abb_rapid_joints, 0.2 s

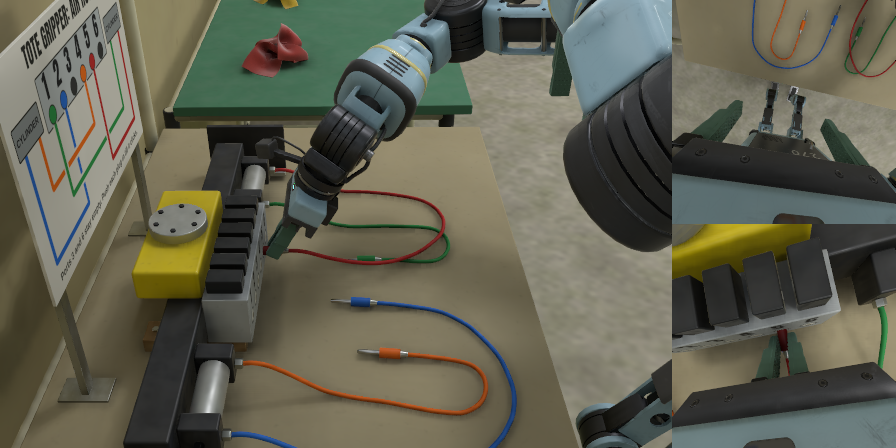R joints 111 27 -100 86 -122 64 -110, 651 -133 58, 50 0 -87, 0 -100 0, 12. L joints 142 23 -70 116 126 -105 101, 310 66 377, 0 0 -100, 0 -100 0, 110. Torso joints 412. Camera 537 752 713, 2 -82 -57, -100 -2 -2
T_ROB_R: MoveAbsJ [111.0,26.8,-100.4,85.8,-122.2,64.0,-110.4], vmax, fine, tool0;
T_ROB_R: g_MoveTo 12.0;
T_ROB_L: MoveAbsJ [141.9,23.3,-69.8,115.6,125.6,-104.7,101.3], vmax, fine, tool0;
T_ROB_L: g_MoveTo 110.0;
Set_torso [411.7];

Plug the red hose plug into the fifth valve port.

T_ROB_R: MoveAbsJ [111.0,26.9,-100.4,86.0,-122.3,64.0,-110.4], vmax, fine, tool0;
T_ROB_R: g_MoveTo 0.0;
